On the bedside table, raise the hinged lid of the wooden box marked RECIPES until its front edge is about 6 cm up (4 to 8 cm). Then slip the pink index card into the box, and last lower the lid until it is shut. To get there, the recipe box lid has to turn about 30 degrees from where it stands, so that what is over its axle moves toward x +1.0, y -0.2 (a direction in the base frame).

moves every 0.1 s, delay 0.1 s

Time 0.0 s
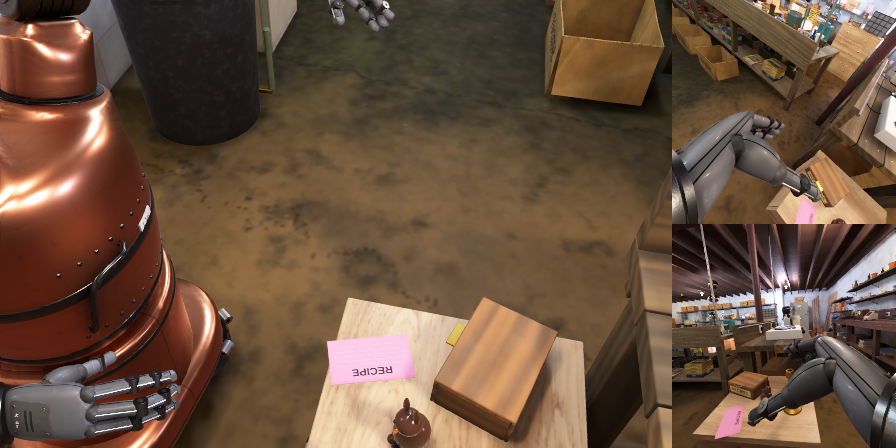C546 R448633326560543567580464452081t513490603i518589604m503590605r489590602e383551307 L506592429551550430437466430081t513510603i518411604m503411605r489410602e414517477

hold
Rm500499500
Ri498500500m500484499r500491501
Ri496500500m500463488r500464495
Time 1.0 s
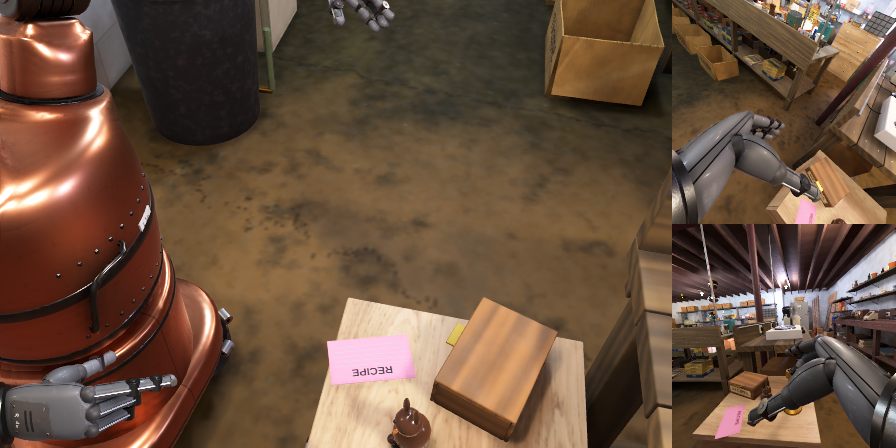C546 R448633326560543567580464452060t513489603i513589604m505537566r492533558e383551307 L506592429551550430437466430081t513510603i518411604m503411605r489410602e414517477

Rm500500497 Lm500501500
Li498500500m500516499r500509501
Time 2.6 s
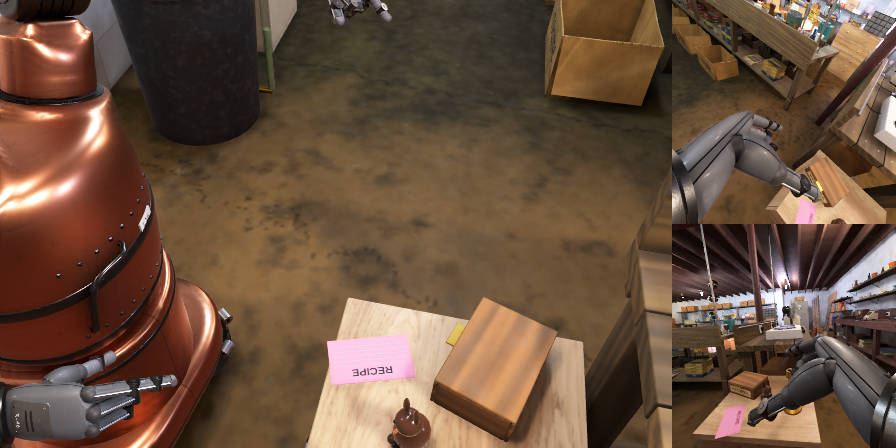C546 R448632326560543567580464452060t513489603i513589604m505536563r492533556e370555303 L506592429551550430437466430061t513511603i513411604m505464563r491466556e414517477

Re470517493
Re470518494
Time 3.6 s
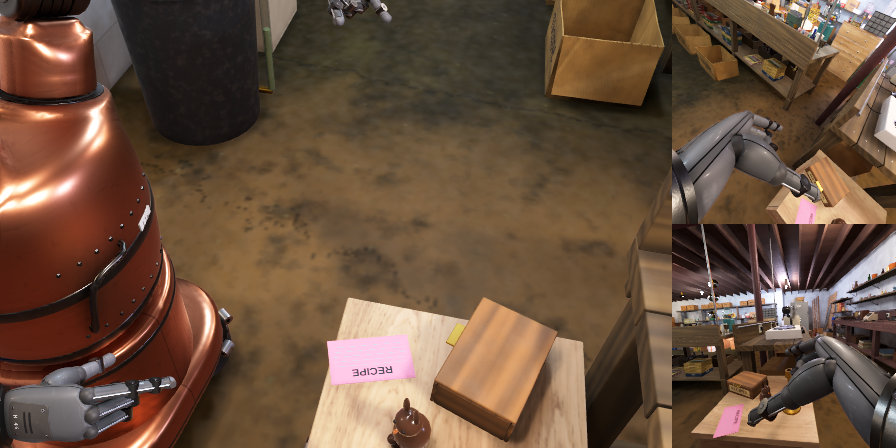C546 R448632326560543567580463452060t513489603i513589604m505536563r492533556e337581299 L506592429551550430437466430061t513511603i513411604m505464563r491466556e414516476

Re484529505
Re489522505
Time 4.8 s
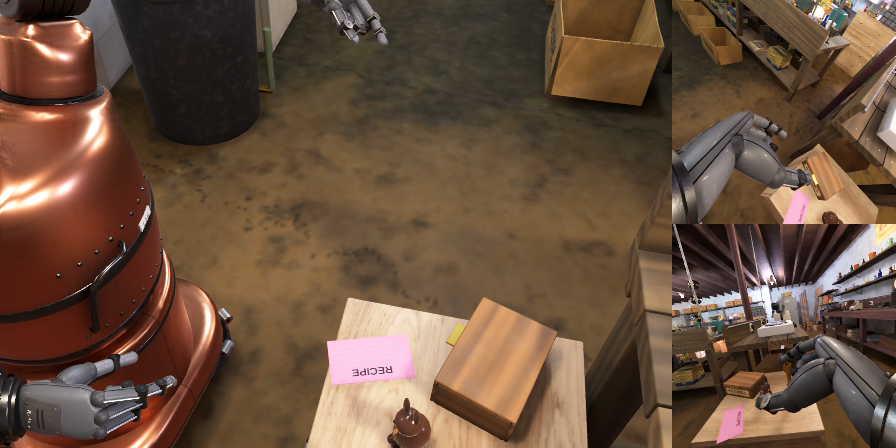C546 R450637329566537565575472440035t513506605i513571605m505536563r492533556e325613307 L508599426552547428444455430035t513494605i513429605m505464563r491466556e419517473

R508517513513512503500t500511500i500488500 L507529486488492509500t500489500i500512500
R508517514513512503500t500509500i500495500 L508529486488492509500t500491500i500505500
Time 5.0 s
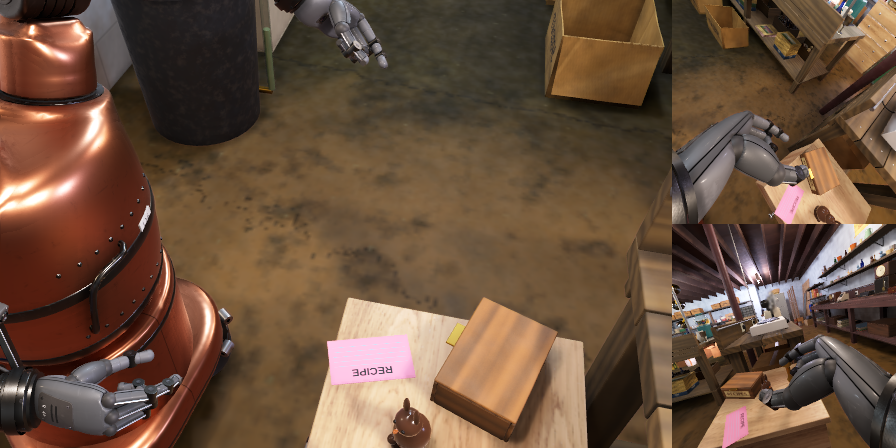C546 R452640331571532563570480431024t513513605i513563605m505536563r492533556e325626312 L510605422553544427452445432024t513487605i513437605m505464563r491466556e425519469

R507517514514512503500t500508500i500495500e507551541 L508529487488492509500t500492500i500505500
R507517513514512503500t500504499i500493499m500500499e509543540 L507529486488492509500t500496499i500507499m500500499r500500499
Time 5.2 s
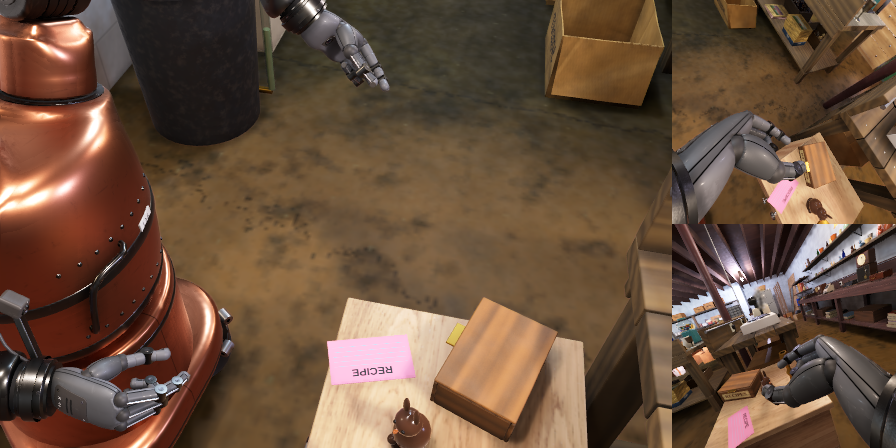C546 R454644335576527559564489424017t513519605i513559605m505536563r492533556e325639321 L511612419555541427460436434017t513481605i513441605m505464563r491466556e431521466

R508517513513512503500t500501500i500498500e510534534 L507529486488492509500t500499500i500502500m500500499
R508516514513512502500t501508498i501493498e510519517 L507529486488493508500t501492498i501507498
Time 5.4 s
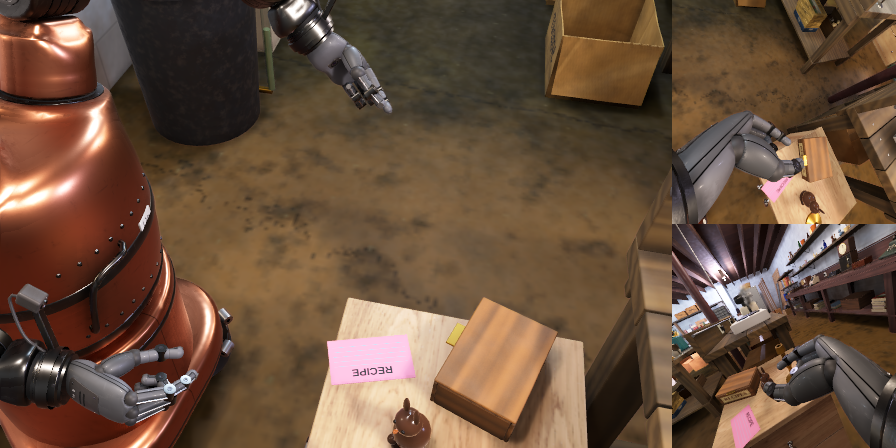C546 R455647337580523555557499418012t513522604i513555605m505536562r492533556e327649330 L513618416557538427468428439012t513478604i513445605m505464562r491466556e437525464

R508516514513512502500t500501500i500501500e511507501 L507528486487493508500t500499500i500499500m500500501
R509516513513512502500t500506499i500494499e513503494 L507528486487492509500t500494499i500506499m500499500
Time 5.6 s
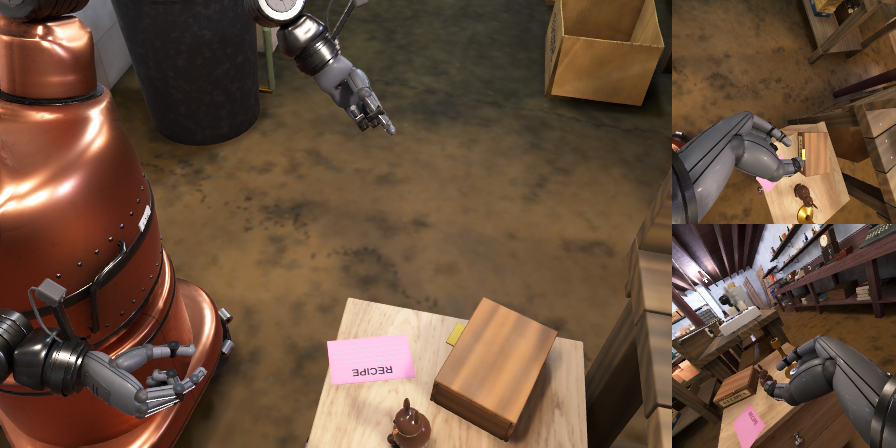C546 R457651340585520550549509413008t513524604i514553604m505536562r492533556e329653334 L515625413558534426476420444008t513476604i514447604m505464562r491466555e443529463

R509515513513512502500t499497501i499503501m500500501e516502492 L507527487489492509500t499503501i499497501m500500501
R508515513514512502500e520503490 L507525488490493508500
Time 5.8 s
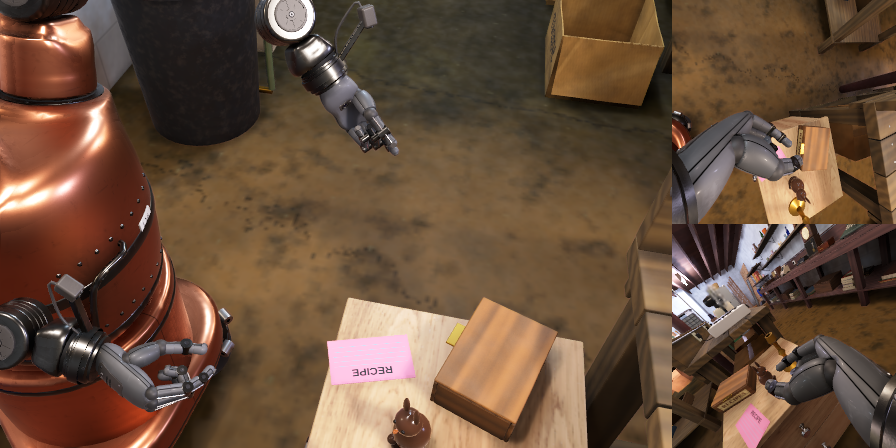C546 R459654343588517544541518411006t513526604i513552604m505536562r492533556e332654333 L517631410561531427485414451006t513474604i513448604m505463562r491466555e449534464

R508515513514512502500e523503489 L505520490491495506500
R508515514513512502500e527503488 L503514493494496504500
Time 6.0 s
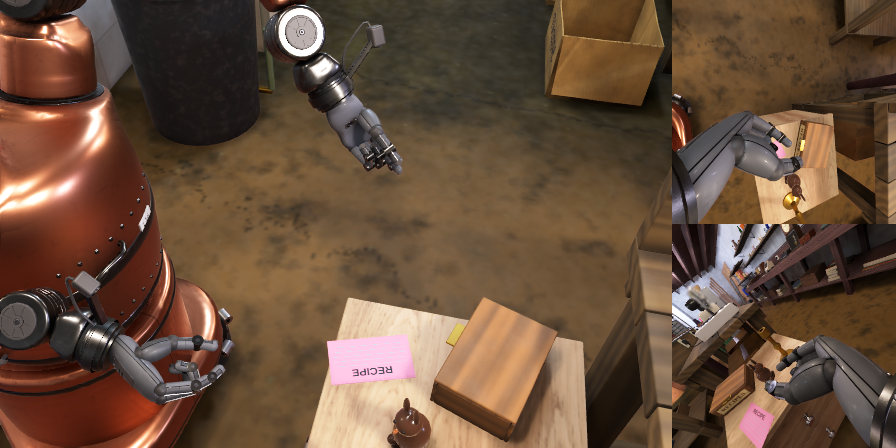C546 R461658346592515537532529410010t513523604i513555605m505536563r492533556e336655331 L518636408563529428493410457010t513477604i513445605m505464563r491466555e454540464

R509515514513512502500e531502488 L502509495496498503500
R509515513514512502500e534501488
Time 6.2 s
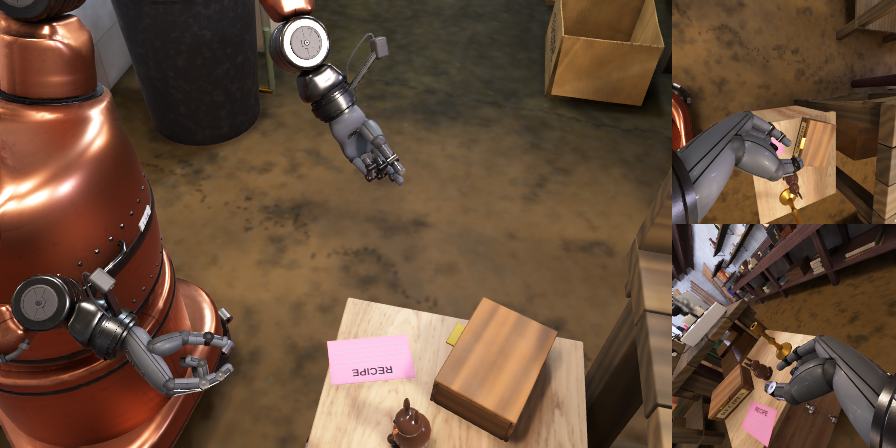C546 R463661349594513530523538411011t512522605i513556605m505536563r492533556e342655329 L519639406564528428496408461011t512478605i513445605m505464563r491466555e457543465

R509515514514512503500e536500489
R508515514514512503500e539499490
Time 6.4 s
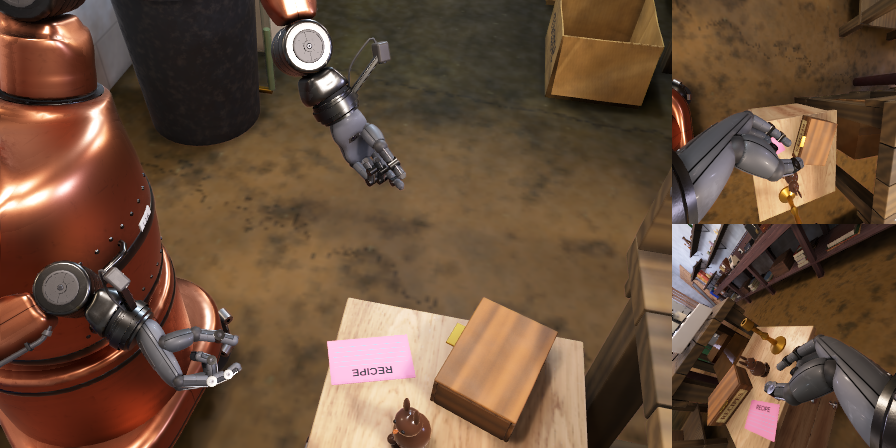C546 R465665352597512523515548413011t512522605i513556605m505536563r492533556e349656326 L519640406564528428497408462011t512478605i513444605m505464563r491466555e458544465

R509515514514512502500e540498492
R509515514513512502500e541497495
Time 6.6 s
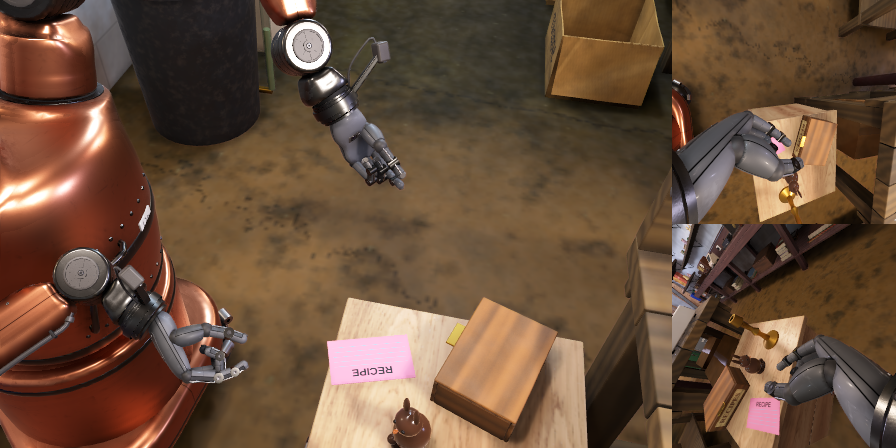C546 R467668355598513515506557418011t512522605i513556605m505536563r492533556e358656324 L519640406564528428497408462011t512478605i513444605m505464563r491466555e458544465

R509515514513512503500e541496497
R510515514514512503500e541495499
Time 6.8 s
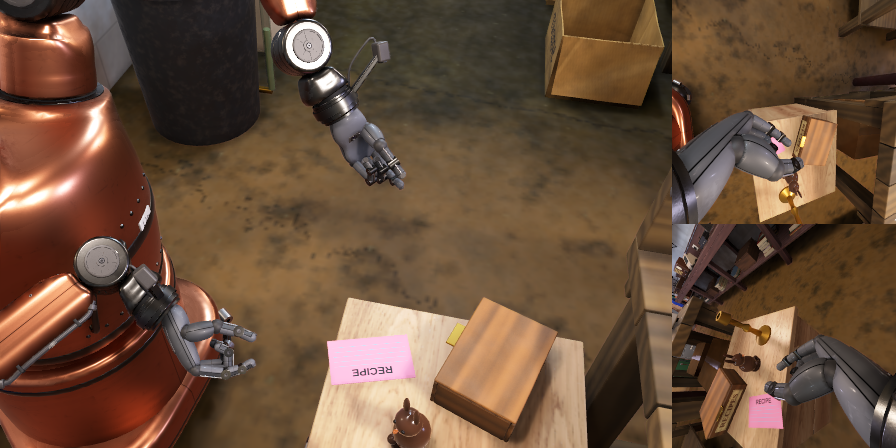C546 R469672357599514508497565424011t512522605i513556605m505536563r492533556e367655323 L519640406564528428497408462011t512478605i513444605m505464563r491466555e458544465

R510515514514512502500e539494501
R509515514514511502500e537494503
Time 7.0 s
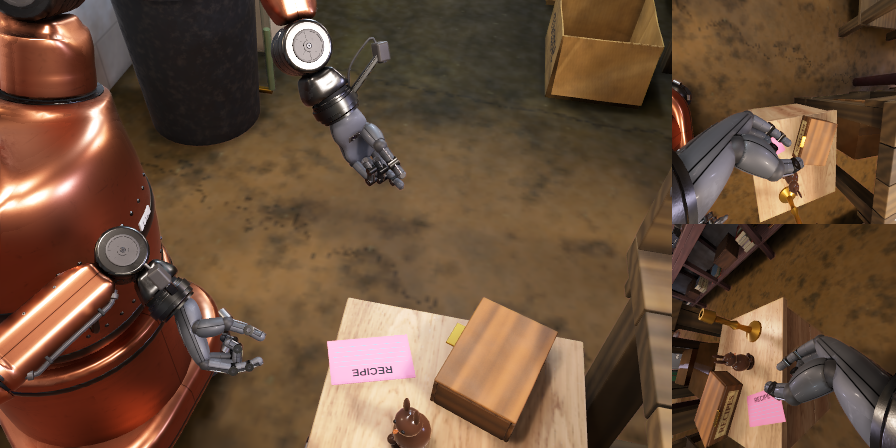C546 R471675360599515500489572432011t512522605i513556605m505536563r492533556e376654323 L519640406564528428497408462011t512478605i513444605m505464563r491466555e458544465

R509514514514511502500e535494505
R509514514513512503500e534493507
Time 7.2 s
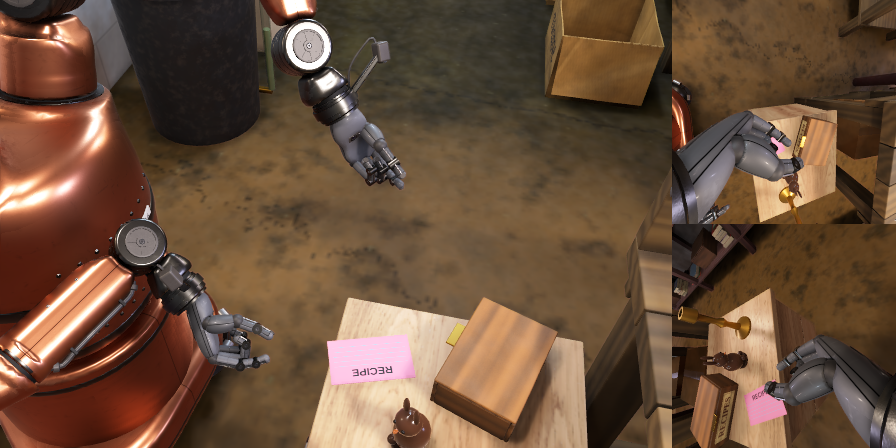C546 R473679363598518494482579441011t512522605i513556605m505536563r492533556e384652324 L519640406564528428497408462011t512478605i513444605m505464563r491466555e458544465

R509514514513512503500e532492509
R510515514514512502500e528492509
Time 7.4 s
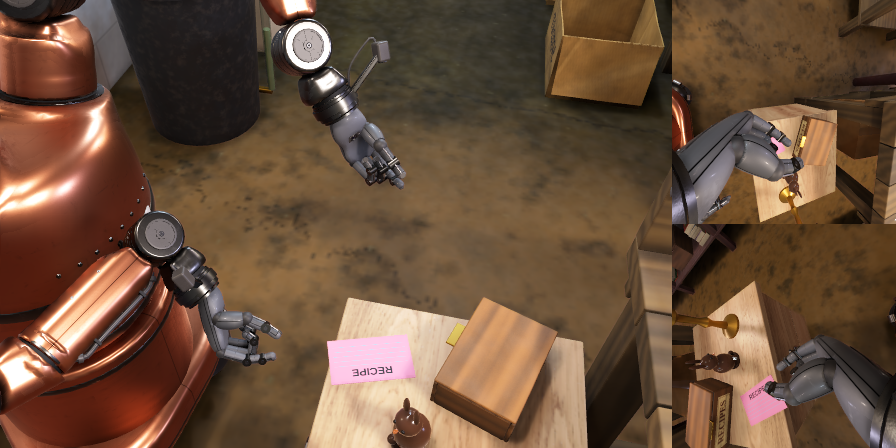C546 R475682366597521486475583451011t512522605i513556605m505536563r492533556e392651325 L519639406564528428497408462011t512478605i513444605m505464563r491466555e457544465

R510515514514512502500e526493510
R510514514514511503500e524493510
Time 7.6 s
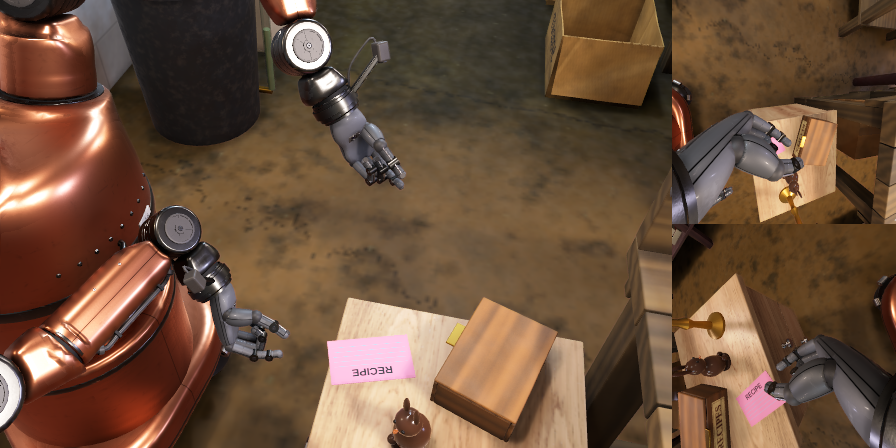C546 R477686369595524480469587462011t512522605i513556605m505536563r492533556e398649328 L519640406564528428497408462011t512478605i513444605m505464563r491466555e458544465

R510514514514511503500e521493509
R509514514514511502500e520493510
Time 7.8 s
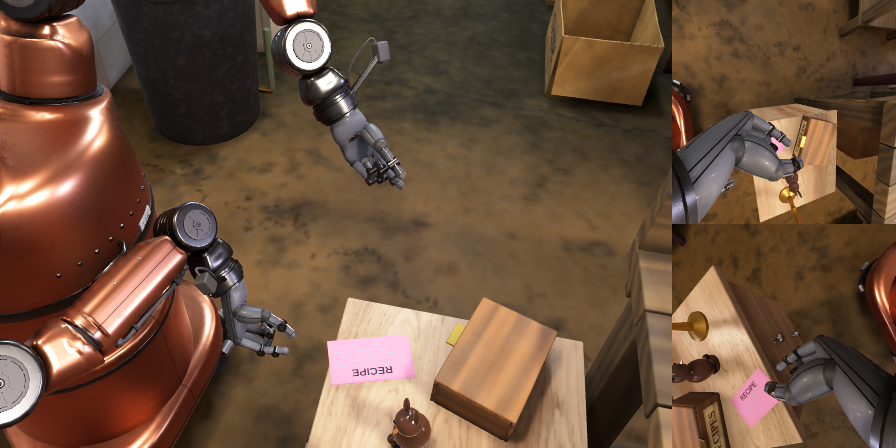C546 R479689372592529474464590474011t512522605i513556605m505536563r492533556e403648330 L519640406564528428497408462011t512478605i513444605m505464563r491466555e458544465

R509514514514511502500e518493510
R510514513514511503500e517493510
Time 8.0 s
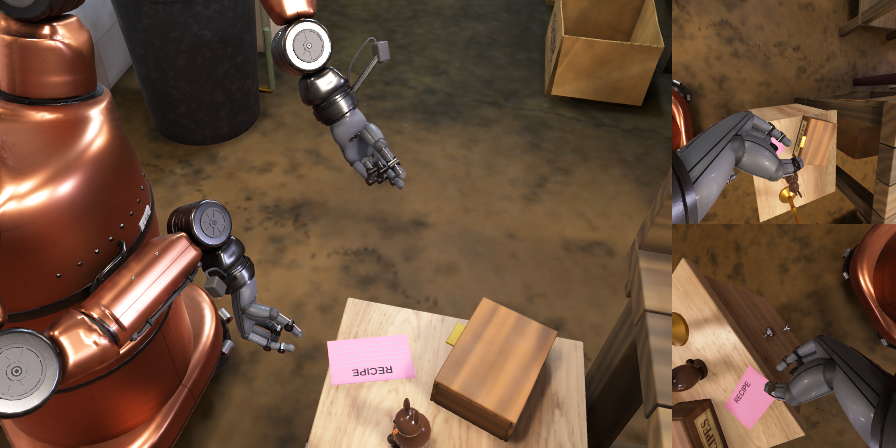C546 R480693375589534470461591487011t512522605i513556605m505536563r492533556e408646332 L519640406564528428497408462011t512478605i513444605m505464563r491466555e458544465

R510515513513511503500e516494510
R509514513513511502500e514495509
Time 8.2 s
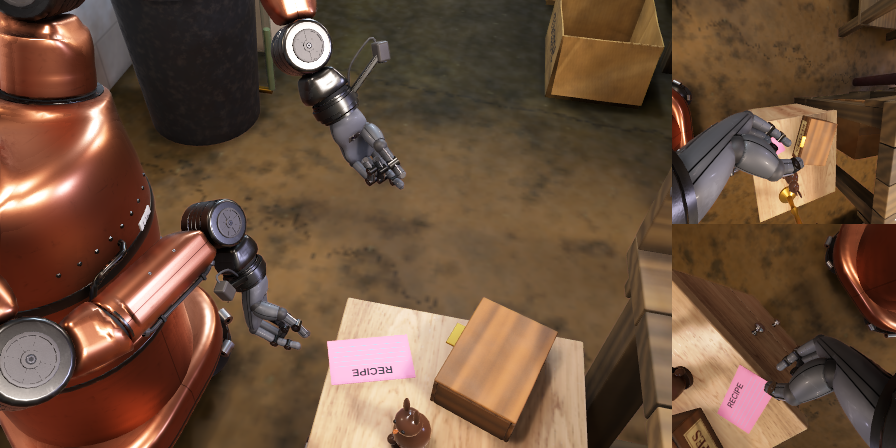C546 R482696378585540466458591500011t512522605i513556605m505536563r492533556e411645334 L519640406564528428497408462011t512478605i513444605m505464563r491466555e458544465

R508512511512510502500e511495508
R506509508509507502500e508496506
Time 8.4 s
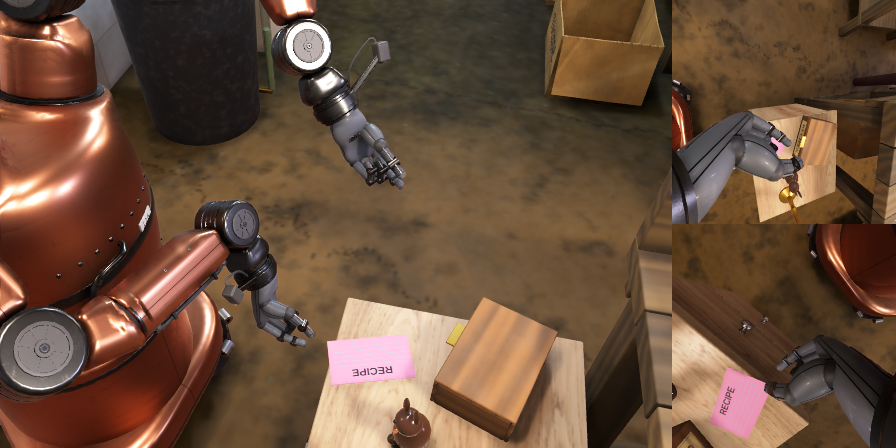C546 R484700380581544462457589512011t512522605i513556605m505536563r492533556e415644337 L519640406564528428497408462011t512478605i513444605m505464563r491466555e458544465

R504506506506505501500e505498504
Re502499502
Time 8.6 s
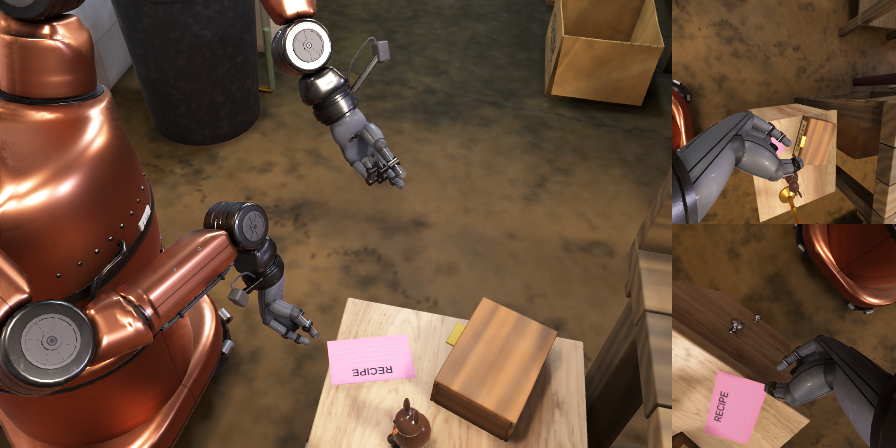C546 R485702382579548461456588520011t512522605i513556605m505536563r492533556e416643338 L519640406564528428497408462011t512478605i513444605m505464563r491466555e458544465

R500500501
hold
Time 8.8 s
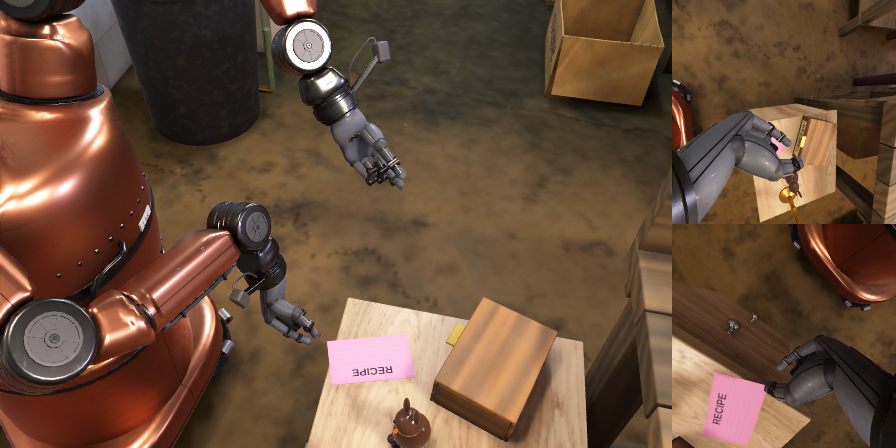C546 R486702382578548460457588522011t512522605i513556605m505536563r492533556e417642339 L519640406564528428497408462011t512478605i513444605m505464563r491466555e458544465

hold
hold
R502500499501500502500t500491500i500510500e504496499
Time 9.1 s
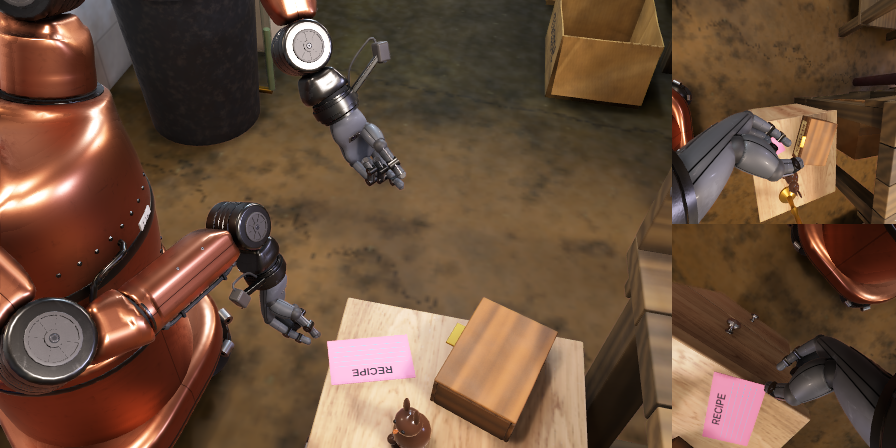C546 R486702382578548461457588522011t512522605i513556605m505536563r492533556e417642339 L519640406564528428497408462011t512478605i513444605m505464563r491466555e458544465

R505500499502499503500t500489500i500512500e507492499
R508501498502499504500t500490500e509490500
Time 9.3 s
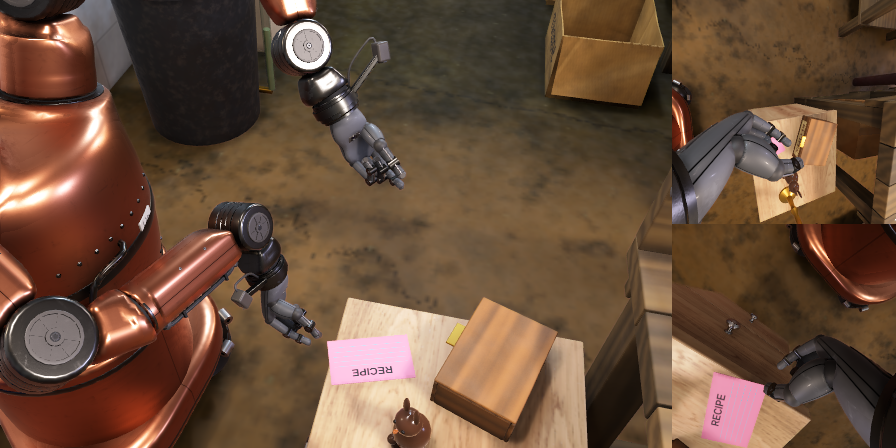C546 R486702382577550461455586522017t512518605i513561605m505536563r492533556e418642339 L519640406564528428497408462011t512478605i513444605m505464563r491466555e458544465

R509501497503500506500e510489501
R509501498504500507500e511489502 L500500500
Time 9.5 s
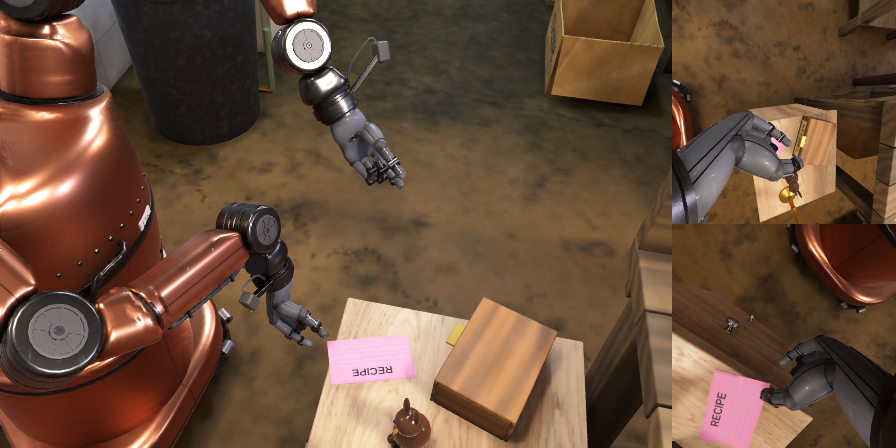C546 R488703382576554463452584524027t512512605i513567605m505536563r492533556e420640339 L519640406564528428497408462011t512478605i513444605m505464563r491466555e458544465

R510501498503499506500e511489503
R512504498502499504500e511488505
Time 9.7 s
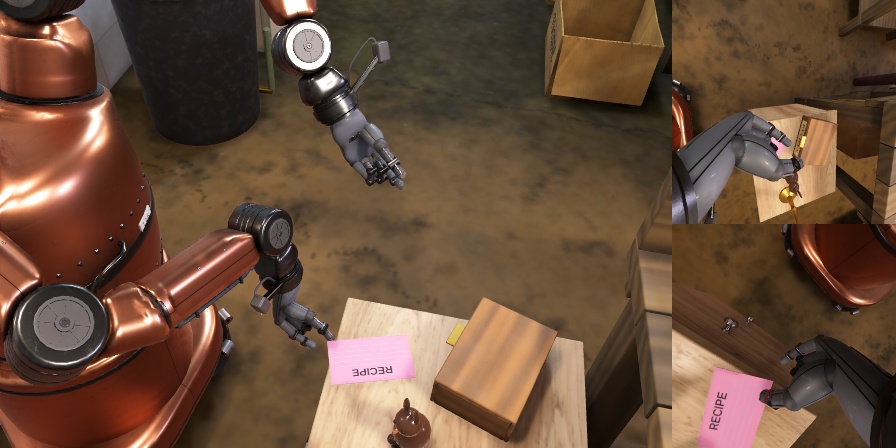C546 R490703381573559464447581526028t512511605i513568605m505536563r492533556e422637339 L519640406564528428497408462011t512478605i513444605m505464563r491466555e458544465

R512507498502500503500e512488506
R509509498e508492505
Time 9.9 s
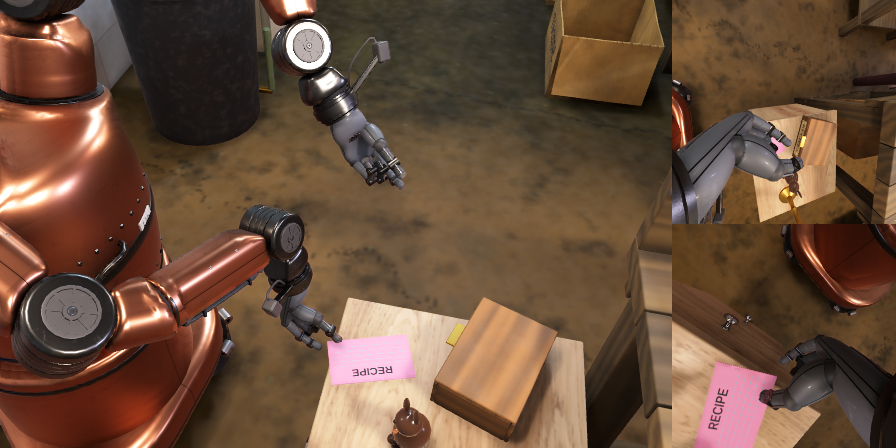C546 R493705381571561465445579527028t512511605i513568605m505536563r492533556e424635340 L519640406564528428497408462011t512478605i513444605m505464563r491466555e458544465

R505509499e505496504
R502507499e504496503
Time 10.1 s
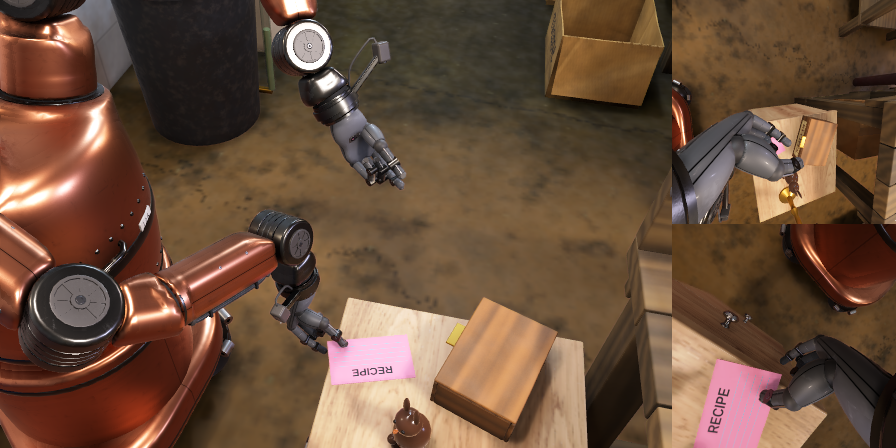C546 R494707380570562465444579527028t512511605i513568605m505536563r492533556e427633342 L519640406564528428497408462011t512478605i513444605m505464563r491466555e458544465

R500505499e504496502
R500503500
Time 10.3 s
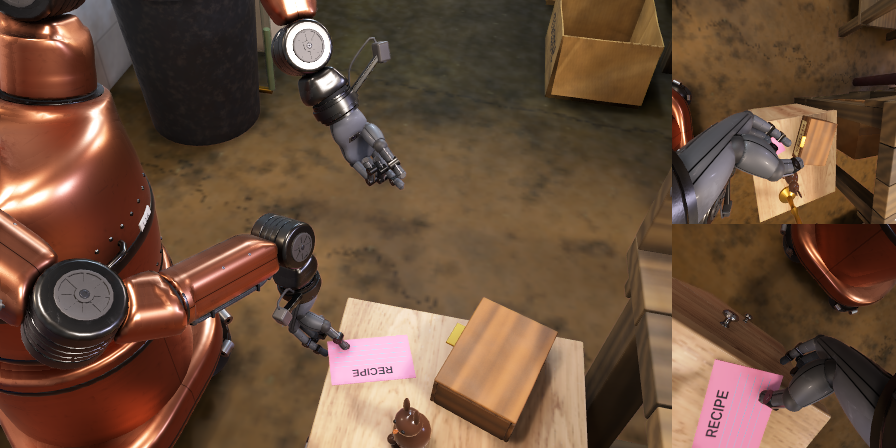C546 R495708380571562465444579527030t512510605i513568605m505536563r492533556e427632342 L519640406564528428497408462011t512478605i513444605m505464563r491466555e458544465

Rt501502500
Rt501503500
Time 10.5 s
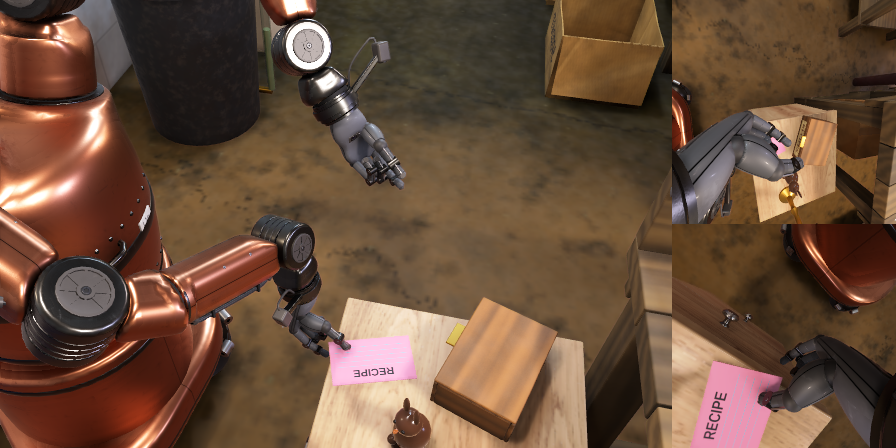C546 R495709380571562465445579527031t512508605i513568605m505536563r492533556e428631342 L519640406564528428497408462011t512478605i513444605m505464563r491466555e458544465

Rt501504500
R499501500t501505500
R496501501t501506500
R492502502e500496497
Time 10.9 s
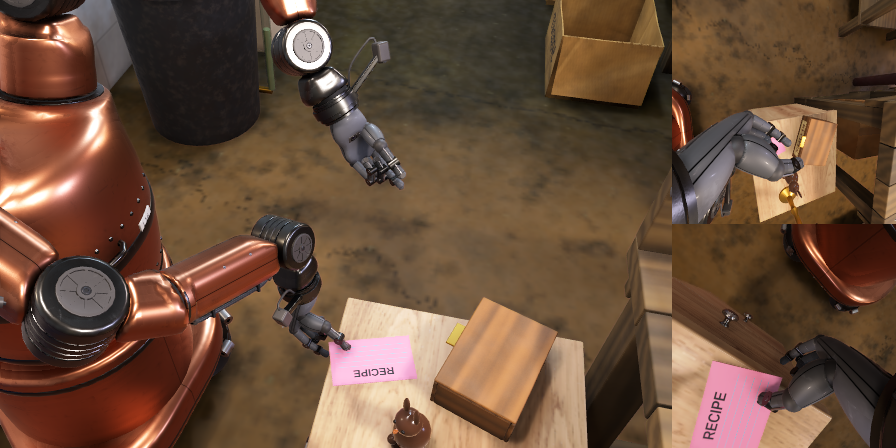C546 R495709380571562465445579527031t513508605i513568605m505536563r492533556e428631343 L519640406564528428497408462011t512478605i513444605m505464563r491466555e458544465

R491502502t500507499e502494496
R491500502500500500500t500503500i500494500e502494496
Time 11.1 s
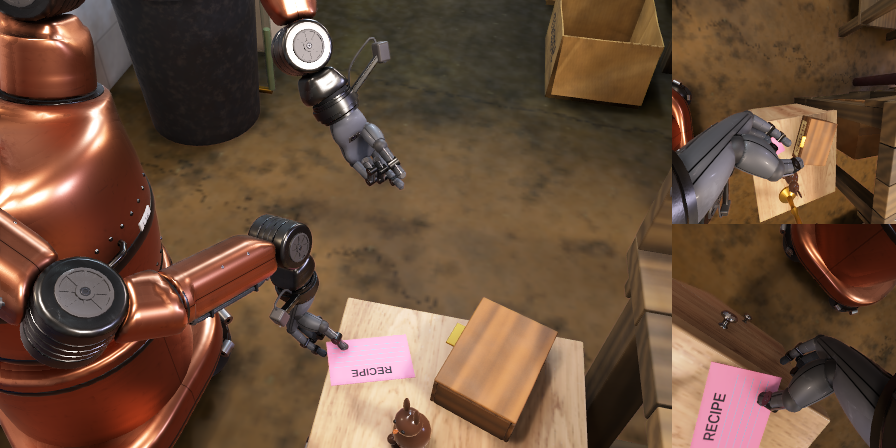C546 R493709381571562465445579527032t513508605i513568605m505536563r492533556e428631342 L519640406564528428497408462011t512478605i513444605m505464563r491466555e458544465

R494495501t500504500i500496500e502492495
R497491500499500499500t500508500i500493500m500500498r500501499e503489495
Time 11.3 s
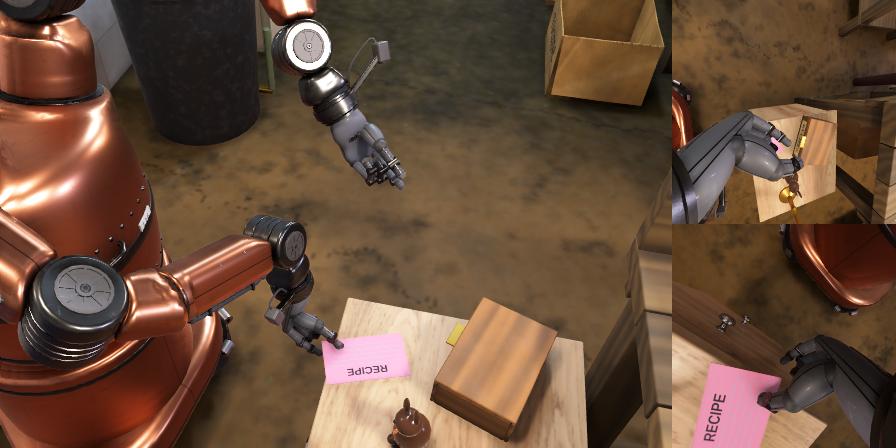C546 R491709381571561465445579527031t513508604i513566605m505536563r492533556e428629341 L519640406564528428497408462011t512478605i513444605m505464563r491466555e458545465

R498492500498500496500t500510499i500493499r500501498e503489496
R497495499497500494500t501510499i501492499m500500498e502492497
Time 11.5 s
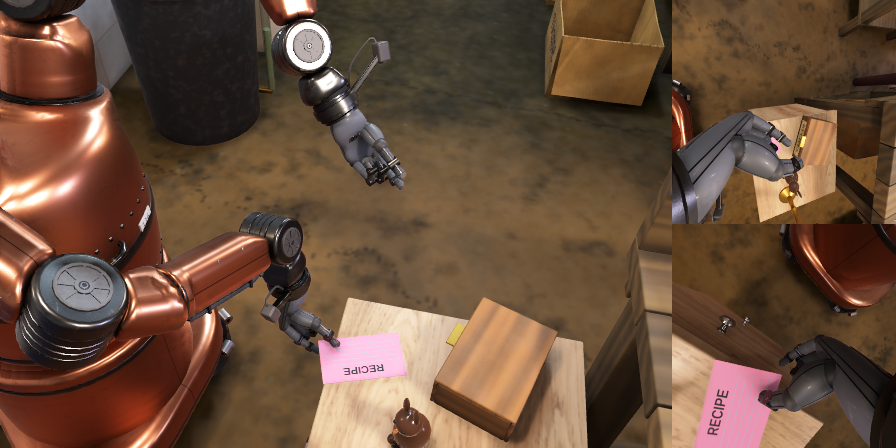C546 R491707381571561465445580526026t513511604i513563605m505536562r491534555e429627340 L519640406564528428497408462011t512478605i513444605m505464563r491466555e458544465

R497497498497500494500t500503500i500496500m500500501r500500501e500496497
R497498499497500494500t500502501
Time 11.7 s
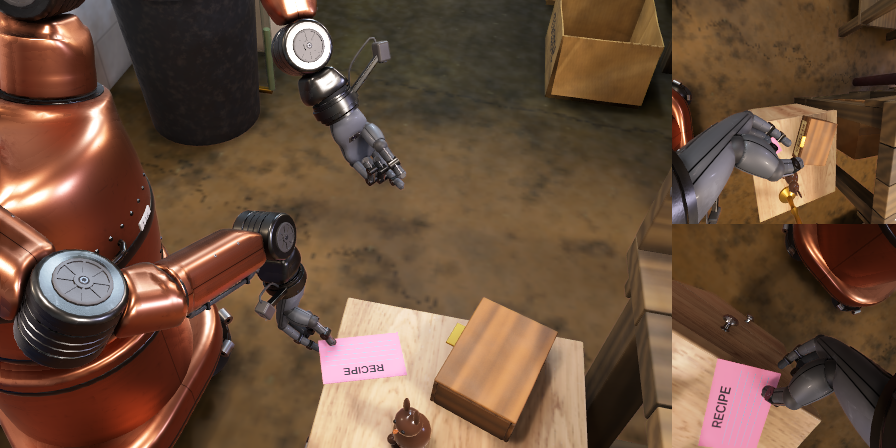C546 R490706381574557464449582525017t513518604i513558605m505536561r491534554e430625339 L519640406564528428497408462011t512478605i513444605m505464563r491466555e458544465

R498498499497500494500t499502501
R498499500498500496500t500504500
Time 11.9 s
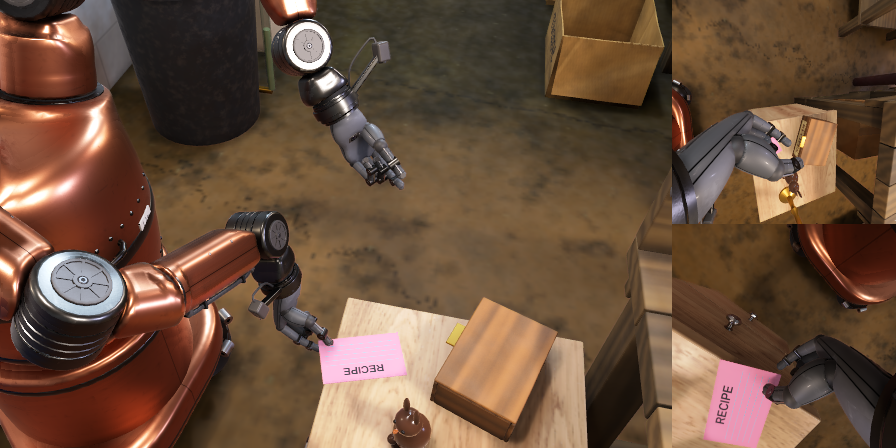C546 R490705380576552463453585523015t513518604i513557605m505536562r491534555e429625339 L519640406564528428497408462011t512478605i513444605m505464563r491466555e458544465

R499499500499500498500t501510498i501490498r500500499
Rt502521493i503478492m500500498r500500497
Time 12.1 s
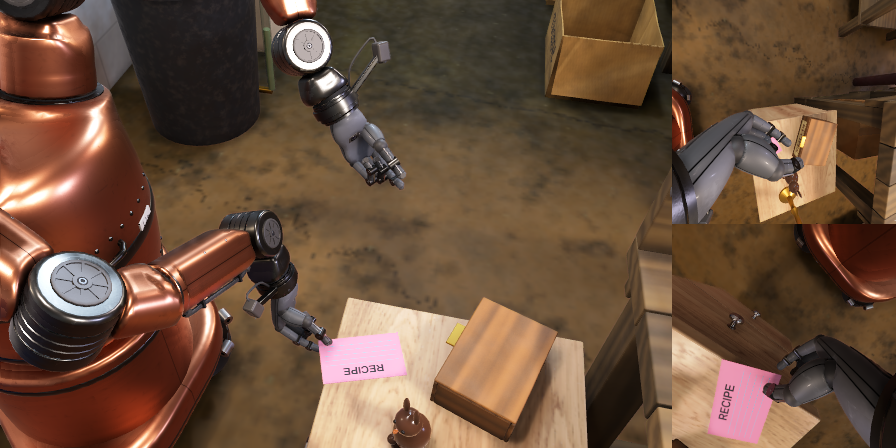C546 R489705380578549462456587522013t513520605i513557605m505536562r491534555e429625338 L519640406564528428497408462011t512478605i513444605m505464563r491466555e458544465

Rt500505499i500496499m500501500r500499500
Rt499493502i499509503r500500501
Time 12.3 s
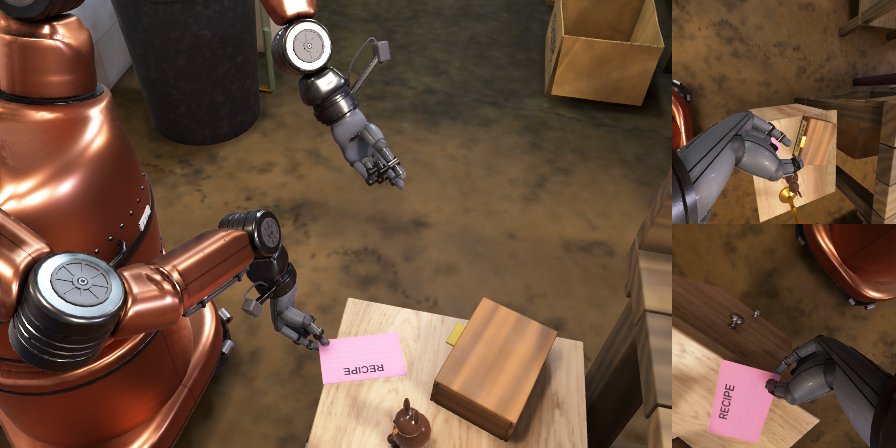C546 R489705380578549462456587521000t514529603i514547603m505536562r491534554e429625338 L519640406564528428497408462011t512478605i513444605m505464563r491466555e458544465

Rt499489503i498514504r500500502
Ri499508502m500500501
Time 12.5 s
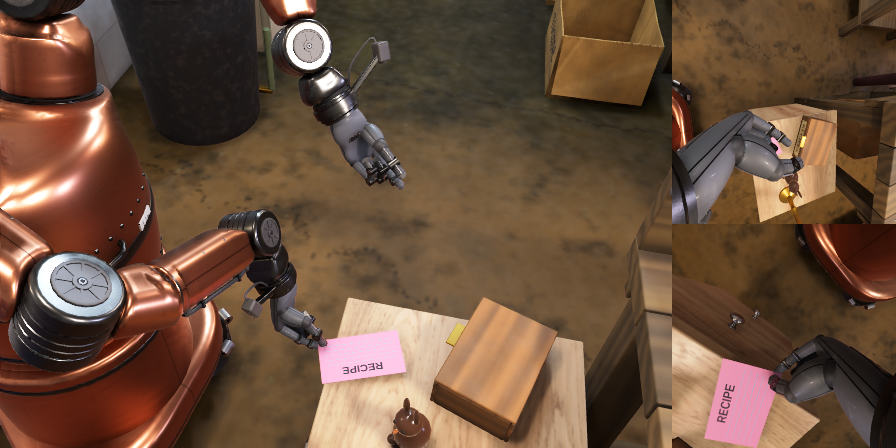C546 R489705380578549461456587521001t513529603i514549604m505537562r492534555e429625338 L519640406564528428497408462011t512478605i513444605m505464563r491466555e458544465

Rt500498500
hold
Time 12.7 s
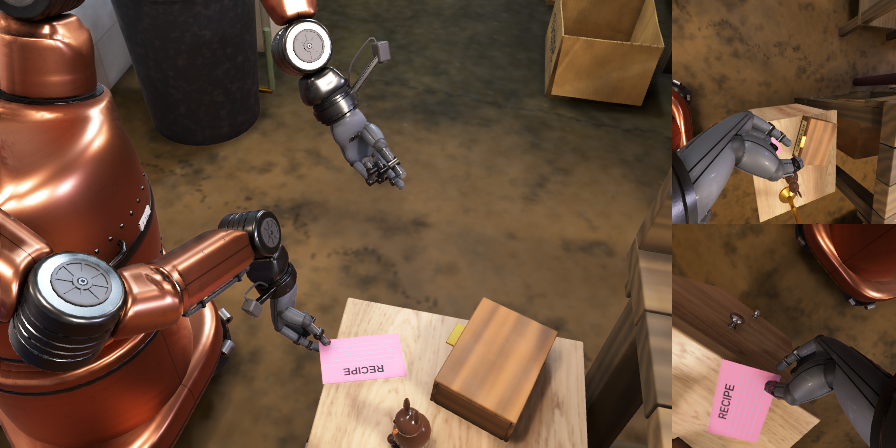C546 R489705380578549461456587521012t513522605i513556606m505537562r491534555e429625338 L519640406564528428497408462011t512478605i513444605m505464563r491466555e458544465

Ri500499500
R501500498
R503500496t500504501i501494500
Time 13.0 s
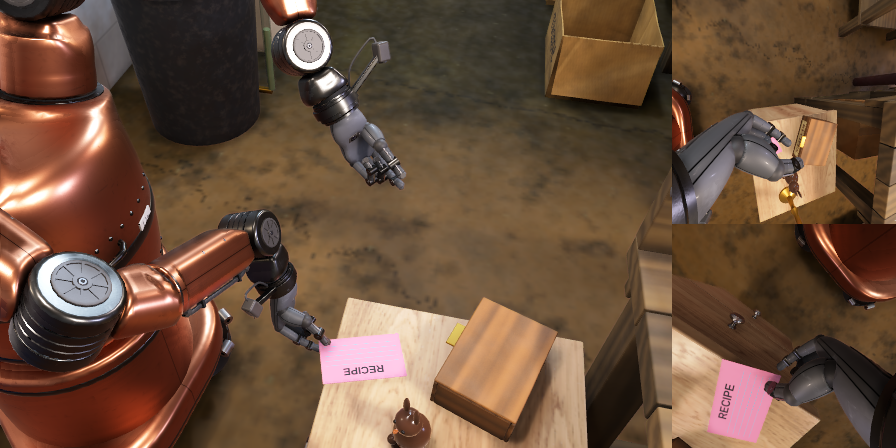C546 R489705380578549462456587521011t513523604i513556606m505537563r491534556e429625338 L519640406564528428497408462011t512478605i513444605m505464563r491466555e458544465

R502500496
Rt500504500i501494500
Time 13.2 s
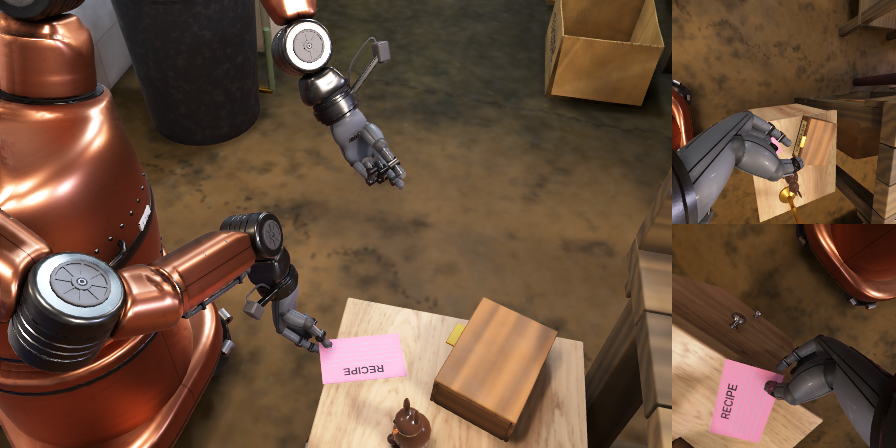C546 R490705379578549461456587521008t513524605i513553606m505537563r491534556e429625338 L519640406564528428497408462011t512478605i513444605m505464563r491466555e458544465

R500500500t499506500i500494500
Rt500506500i500494500
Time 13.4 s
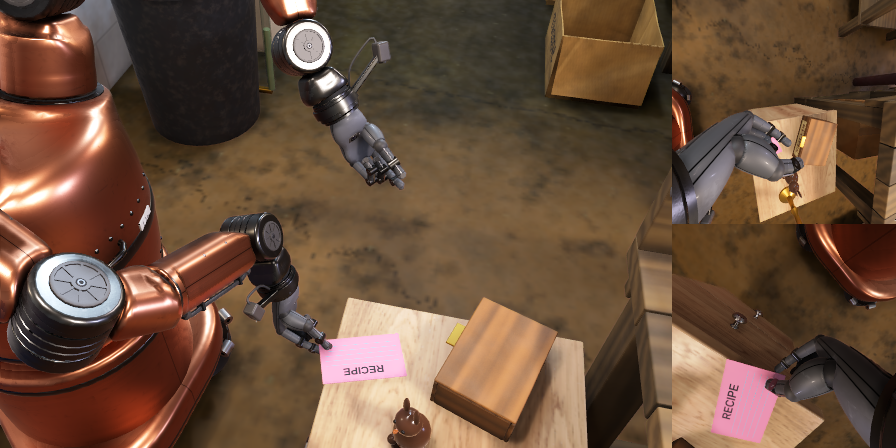C546 R490705379578549461456587521004t513526605i514550606m505537563r491534556e429625338 L519640406564528428497408462011t512478605i513444605m505464563r491466555e458544465

Rt500505500i501493500
Rt500506499
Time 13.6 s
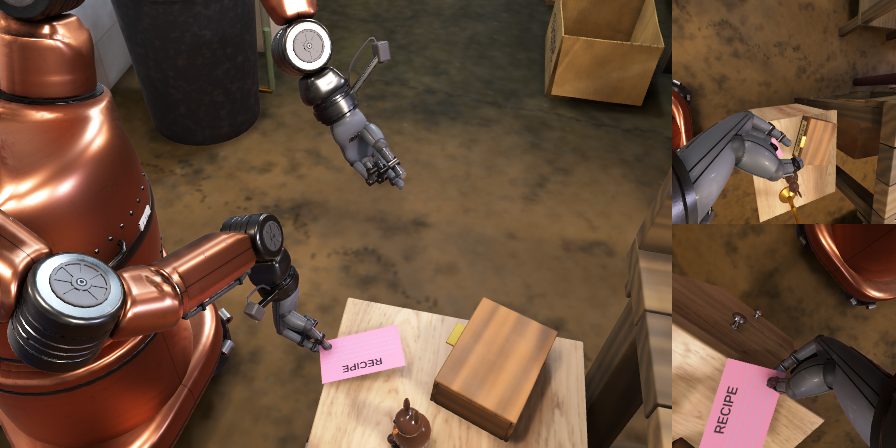C546 R490705379578549461456587521000t513530605i513547606m505537563r491534556e429625338 L519640406564528428497408462011t512478605i513444605m505464563r491466555e458544465

Rt500505498i501495498
Rt501510496i501493497m500500498r500500498
